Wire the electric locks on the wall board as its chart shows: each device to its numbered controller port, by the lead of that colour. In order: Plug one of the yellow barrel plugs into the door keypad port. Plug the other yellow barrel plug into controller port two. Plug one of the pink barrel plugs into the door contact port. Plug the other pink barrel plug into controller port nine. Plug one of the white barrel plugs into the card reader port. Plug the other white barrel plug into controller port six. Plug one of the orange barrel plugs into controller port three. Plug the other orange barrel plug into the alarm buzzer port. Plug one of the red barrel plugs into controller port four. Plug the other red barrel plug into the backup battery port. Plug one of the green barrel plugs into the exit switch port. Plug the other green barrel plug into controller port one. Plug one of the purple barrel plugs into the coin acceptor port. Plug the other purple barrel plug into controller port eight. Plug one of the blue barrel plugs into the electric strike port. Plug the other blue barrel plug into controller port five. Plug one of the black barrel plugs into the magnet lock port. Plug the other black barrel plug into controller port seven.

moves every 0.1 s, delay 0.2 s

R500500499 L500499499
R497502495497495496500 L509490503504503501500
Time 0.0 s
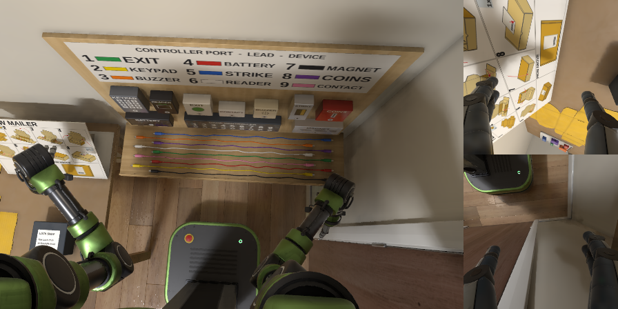C578 R576821264500600500505500600126t500425646i512574647m488574647e523743218 L344774296467588535489534406126t500575645i512426647m488426647e411743225

R491505490493487491500 L522476510510507503500
R487506485490479485500 L536465516516511503500
R487504483491475482500 L544461518519513502500
R488500484493473480500 L548463519520514500500
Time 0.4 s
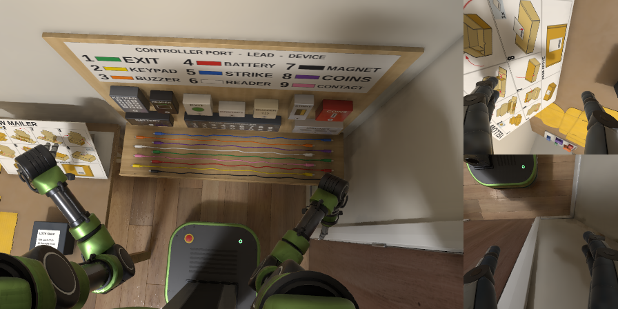C578 R574822262509599494494507600126t500425646i512574647m488574647e521743215 L350768300468583545482541411126t500575645i512426647m488426647e414743221

R489495486497473480500 L551466520520514498500
R487490490502473480500 L553470519520515496500
R486485494508473482500 L556473518520515494500
R481480498515475486500 L557475516520515491500
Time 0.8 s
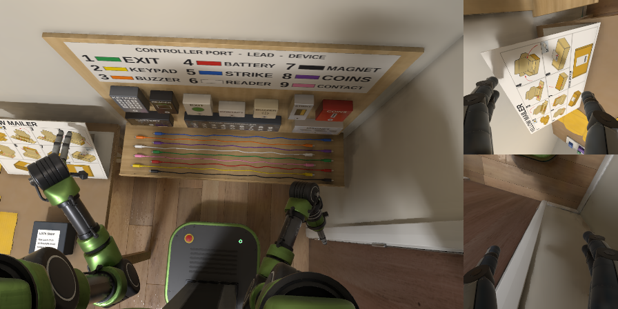C578 R571821257534594495466517593126t500425646i512574647m488574647e516742201 L367756307477571567469560426126t500575645i512426647m488426647e418743212

R475475503522479492500 L559477515519515489500
R469473507527485500500 L560480513518514487500
R464472512530490508500 L561482512517513485500
R460473515530495515500 L562485510516513482500
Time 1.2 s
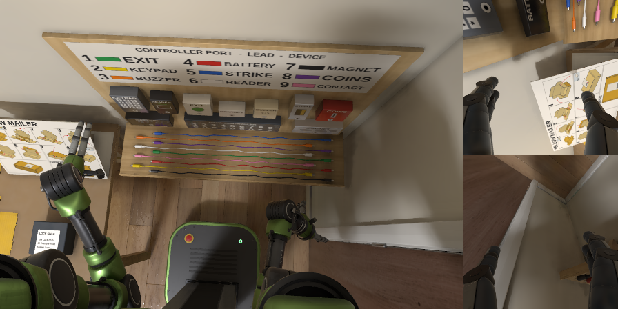C578 R563813258542587525445503583126t500425646i512574647m488574647e517735180 L387748313496555583466578447126t500575645i512426647m488426647e419741203

R458474518529500519500 L563487508515512479500
R457475520527503523500 L564489506514511475500
R457475522525505525500 L564491503513510472500
R457475523523506527500 L561495500510508469500
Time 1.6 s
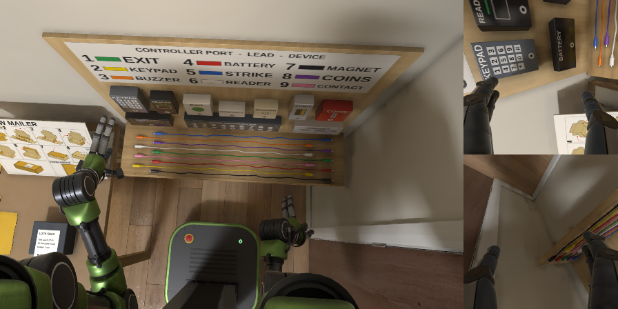C578 R551806264528581551444470577126t500425646i512574647m488574647e518729168 L406743317515540590476590464126t500575645i512426647m488426647e419739197

R457475523522507527500 L557497498508506467500
R458475524520507528500 L551501497505504465500
R459474525519507529500 L545504496502501464500
R460473526517508530500 L537507495499499464500
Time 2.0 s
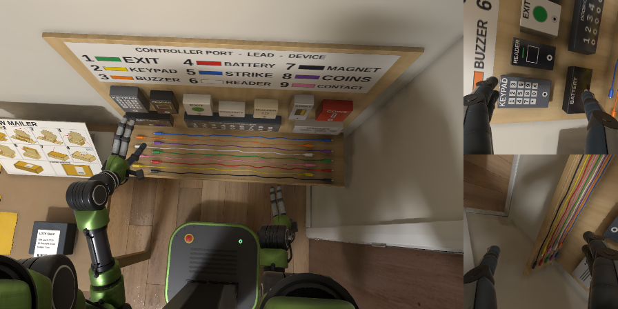C578 R534796272508569572466434567126t500425646i512574647m488574647e520724161 L429740317535518592512596477126t500575645i512426647m488426647e417736188

R462472526516508531500 L531510494496497464500
R463471526515508532500 L524513494494495465500
R465471526515509532500 L518516493492494466500
R468470526514509532500 L513519493490493467500
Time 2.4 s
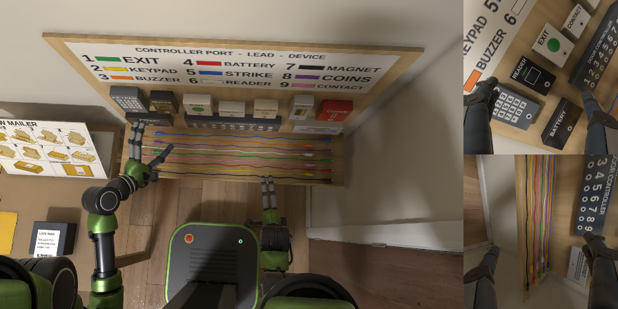C578 R523788280495556582494417556126t500425646i512574647m488574647e520723160 L440742316537506593546586476126t500575645i512426647m488426647e415735183

R470469526513508532500 L509522492489491468500
R473469526512508533500 L504525492487490469500
R475469527511508533500 L501528491486489470500
R479469527510508533500 L499523493488491477500
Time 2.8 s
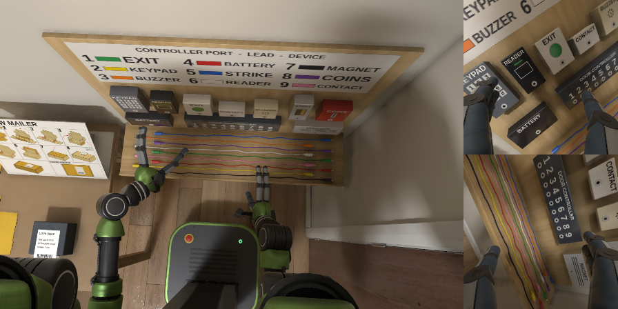C578 R512777288487539591530414542126t500425646i512574647m488574647e520724160 L444748313530503595577559474126t500575645i512426647m488426647e412733179

R482470527509508533500 L499515495492494486500
R485471527508508533500
R488472527507508534500
R491473527506508534500
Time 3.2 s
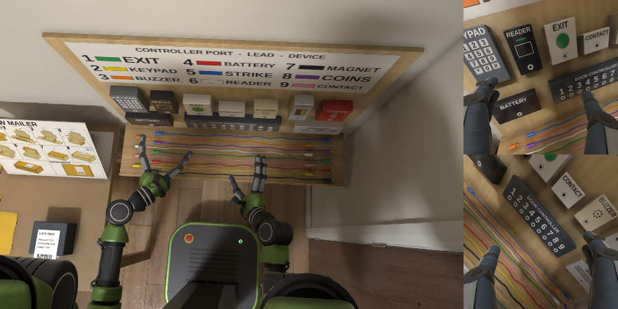C578 R504765298484522596568432527126t500425646i512574647m488574647e520727164 L443755311522509597591534477126t500575645i512426647m488426647e410731176

R494475527506508533500
R497481521504506526500
R499489513503503516500
hold
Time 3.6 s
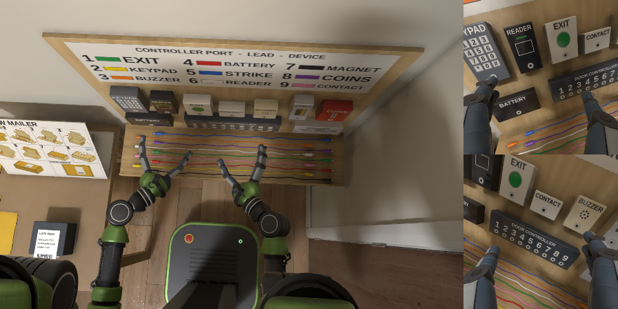C578 R501757307487511599590460516126t500425646i512574647m488574647e521730170 L443756311522509597591534477126t500575645i512426647m488426647e410731176

hold
hold
R500500500500500500500
R500500500
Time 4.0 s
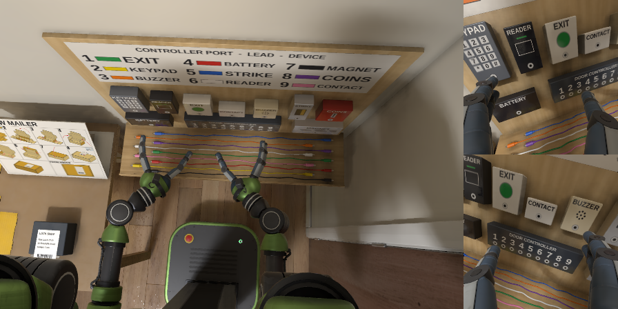C578 R501755308488509599593466515126t500425646i512574647m488574647e521731171 L443755311522509597591534476126t500575645i512426647m488426647e410731176

hold
B499500500
B492497500
B480491500
B468485500
B457481500
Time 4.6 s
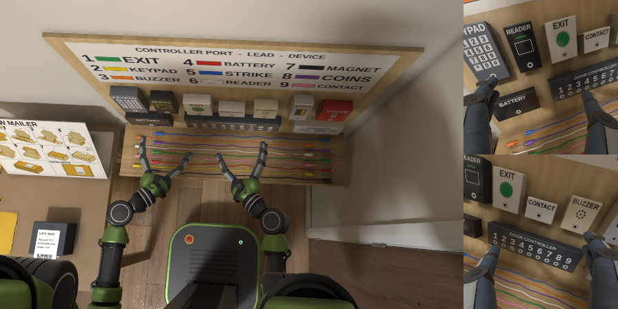C578 R502756306488509599593466515126t500425646i512574647m488574647e523731167 L444756309522510597591533476126t500575645i512426647m488426647e411731172

B449478500
B445476500
B445476500
B448478500
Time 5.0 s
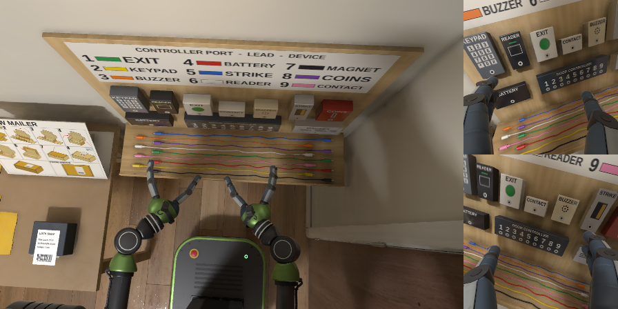C578 R511755282488509599593466515126t500425646i512574647m488574647e531731145 L453755285522509597591534477126t500575645i512426647m488426647e419731151

B454480500
B463484500
B474489500
B487495500
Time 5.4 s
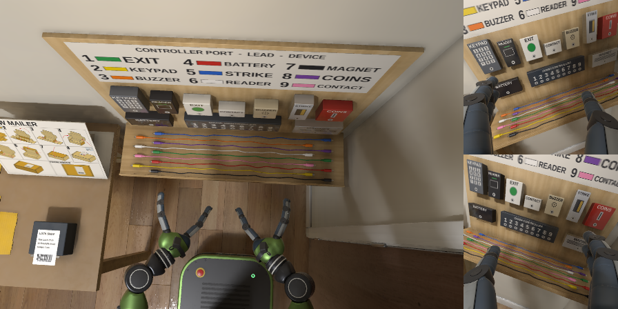C578 R518755263488509599593466515126t500425646i512574647m488574647e537731129 L460755266522509597591534477126t500575645i512426647m488426647e425731134

hold
hold
hold
hold
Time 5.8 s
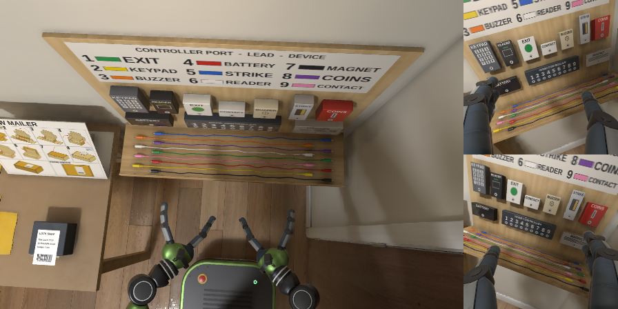C578 R520756259488509599593466515126t500425646i512574647m488574647e540731122 L462756262522509597591534477126t500575645i512426647m488426647e428731127

hold
hold
hold
hold
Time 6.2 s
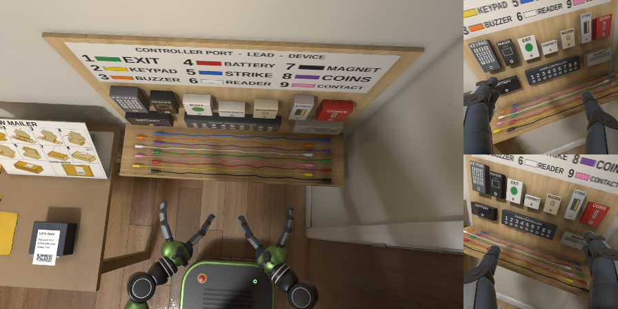C578 R520755259488509599593466515126t500425646i512574647m488574647e539731122 L462755262522509597591534476126t500575645i512426647m488426647e428731127

hold
R500501501 L500501501
R500506500e500506500 L500506500e500506500
R500515499e500515500 L500515499e500515500
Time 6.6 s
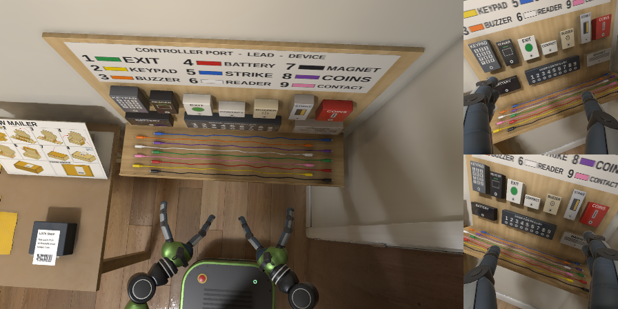C578 R520756259488509599593466515126t500425646i512574647m488574647e539731122 L462756262522509597591534476126t500575645i512426647m488426647e428731127

R500524499e500523500 L500524499e500523500
R500529500e500527500 L500529500e500527500
R500530500e500528501 L500530500e500528501
R500527501e500528500 L500527501e500528500
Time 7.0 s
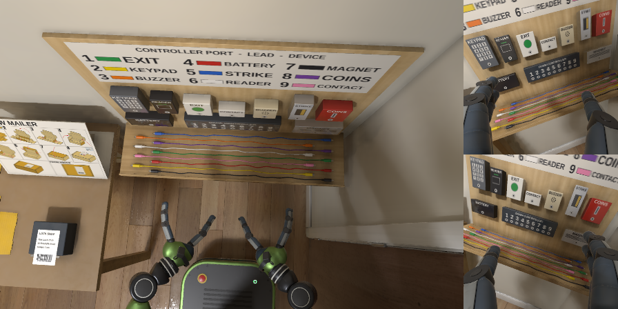C578 R520761259488509599593466515126t500425646i512574647m488574647e539735122 L462761262522509597591534477126t500575645i512426647m488426647e428735127

R500519500e500523499 L500519500e500523499
R500510500
hold
hold
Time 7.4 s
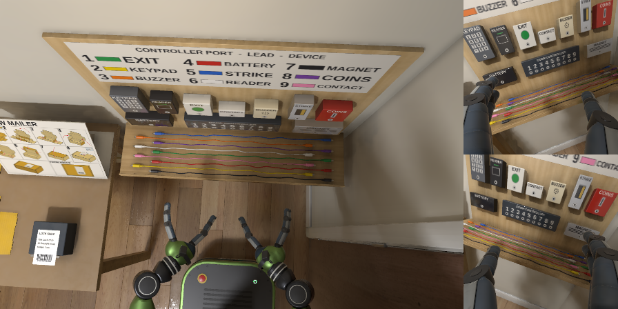C578 R520769259488509599593466515126t500425646i512574647m488574647e539744122 L462769262522509597591534477126t500575645i512426647m488426647e428744127

L500501500
hold
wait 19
R486487504500493496500t500503500i500497500m500497500 L496493503486497495500t500497500i500503500m500503500
R470475508499486492500t500512500i500488500m500488500 L492487506472494490500t500488500i500512500m500512500
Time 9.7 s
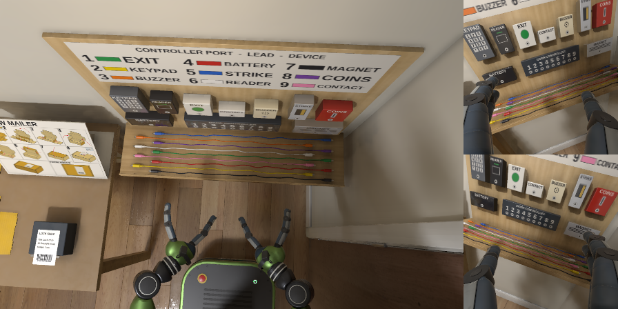C578 R520770259488509599593466515126t500425646i512574647m488574647e539745122 L462770262522509597591534476126t500575645i512426647m488426647e428745127

R456473512499483489500 L488482508463488487500t500488500i500512500m500512500
R448480514498483489500t500511499i500489499m500489499 L487482508461482487500t500489500i500511500m500511500
R444489516499484489500t500511499i500489499m500489499 L486484508462476487500t500489500i500511500m500511500
R441495516499485490500t500511500i500489500m500489500 L484485509464471487500t500489500i500511500m500511500
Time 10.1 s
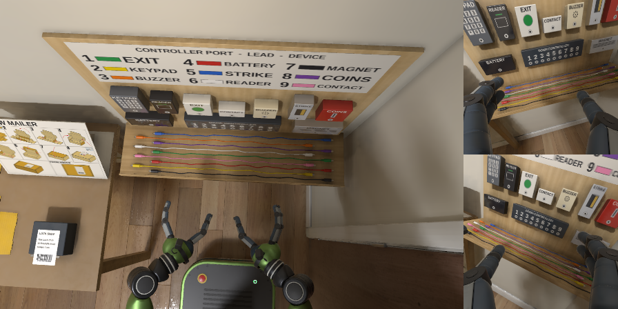C578 R509763262475511596587458527109t500436646i512562647m488562647e545749129 L459766264517535592596516477109t500564646i512438647m488438647e429748132

R440498516500486490500t500512500i500488500m500488500 L477487511467468486500t500489500i500511500m500511500
R440499515500487491500t500513497i500487496m500487496 L468489514470465486500t500489499i500511498m500511498
R440499515501488491500t500512493i500488493m500488493 L459492517472464486500t500489495i500511494m500511494
R440500515501488491500t500513486i500487485m500487485 L451495519473463486500t500489489i500512488m500512488
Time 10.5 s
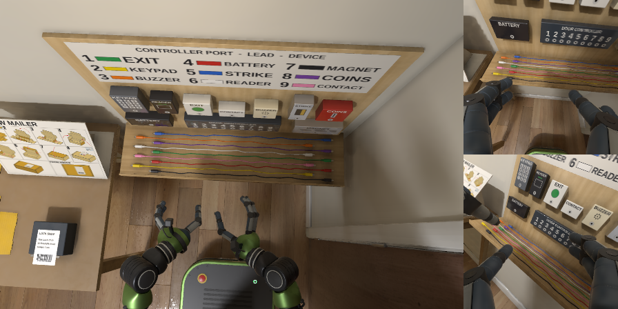C578 R492762266462515591577450540085t500448645i512550647m488550647e549753140 L454763266500565576600499501086t500552646i512449647m488449647e428752142

R440501515502489491500t500508496i500497500m500497500 L446497520474463486500t500487485i500512486m500512486
R441504515503489492500t500513496i500491498m500491498 L442498521475462485500t500489489i500511490m500511490
R443511514503490492500t500503495i500498496m500498496 L441501523477462485500t500489494i500511495m500511495
R446520513503490492500t500508496i500492495m500492495 L441505526478461485500t500490498i500510499m500510499
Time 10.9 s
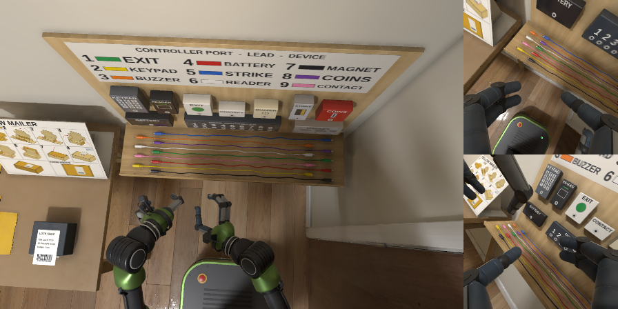C578 R471762272452518586565441549054t500464635i512535636m488535636e547757156 L438761272487587548589490543054t500537636i512466636m488466636e431757162

R449528512503491492500t500515493i500488495m500488495 L443512529481463486500t500494499i500506499m500506499
R454532510503491493500t500498500i500502500m500502500 L447519531484464487500t500494500i500505500m500505500
R468524506t500492498i500505497m500505497 L455529534487469489500t500497499i500502499m500502499
L464538536491473491500t500491495i500507497m500507497
